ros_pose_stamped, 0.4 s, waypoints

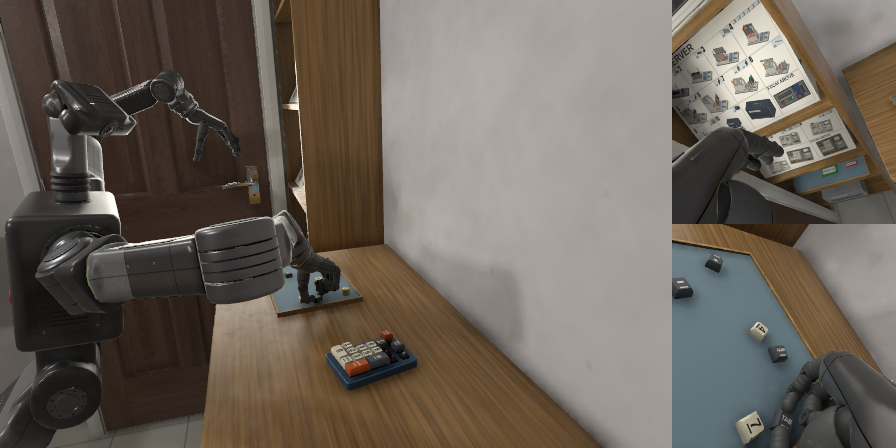R 483 -179 10, 0 0 -100, 94 35 0, 5, tips 18 32 106, 19 61 108, 6 43 70, -10 40 63, -21 39 57. L 406 274 310, 0 0 -100, -100 0 0, 96, tips 15 12 123, 21 -106 124, 4 -106 125, -13 -107 122, -28 -104 102. Base. Camera 118 -959 451, 46 84 -29, 87 -49 -5
right_pose: {position: {x: 0.4834, y: -0.1792, z: 0.0098}, orientation: {x: 0.571, y: 0.821, z: -0.001, w: 0.001}}
right_gripper: {position: 0.0048}
right_thumb: {thumb_x: 0.0180, thumb_y: 0.0322, thumb_z: 0.1064}
right_index: {index_x: 0.0187, index_y: 0.0605, index_z: 0.1077}
right_middle: {middle_x: 0.0063, middle_y: 0.0433, middle_z: 0.0704}
right_ring: {ring_x: -0.0097, ring_y: 0.0400, ring_z: 0.0626}
right_little: {little_x: -0.0209, little_y: 0.0394, little_z: 0.0566}
left_pose: {position: {x: 0.4065, y: 0.2737, z: 0.3098}, orientation: {x: 0.708, y: -0.707, z: 0.000, w: 0.001}}
left_gripper: {position: 0.0960}
left_thumb: {thumb_x: 0.0150, thumb_y: 0.0120, thumb_z: 0.1231}
left_index: {index_x: 0.0211, index_y: -0.1056, index_z: 0.1242}
left_middle: {middle_x: 0.0040, middle_y: -0.1062, middle_z: 0.1253}
left_ring: {ring_x: -0.0126, ring_y: -0.1069, ring_z: 0.1215}
left_little: {little_x: -0.0282, little_y: -0.1044, little_z: 0.1022}
base: {forward: 0.0000, left: 0.0000, turn_left: 0.000}

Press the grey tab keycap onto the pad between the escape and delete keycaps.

right_pose: {position: {x: 0.4842, y: -0.1791, z: 0.0134}, orientation: {x: 0.571, y: 0.821, z: -0.001, w: 0.001}}
right_gripper: {position: 0.0000}
right_thumb: {thumb_x: 0.0181, thumb_y: 0.0431, thumb_z: 0.1014}
right_index: {index_x: 0.0197, index_y: 0.0505, index_z: 0.1026}
right_middle: {middle_x: 0.0063, middle_y: 0.0433, middle_z: 0.0664}
right_ring: {ring_x: -0.0097, ring_y: 0.0400, ring_z: 0.0586}
right_little: {little_x: -0.0208, little_y: 0.0398, little_z: 0.0538}
left_pose: {position: {x: 0.4065, y: 0.2736, z: 0.3098}, orientation: {x: 0.708, y: -0.707, z: 0.001, w: 0.001}}
base: {forward: -0.0002, left: -0.0001, turn_left: 0.000}
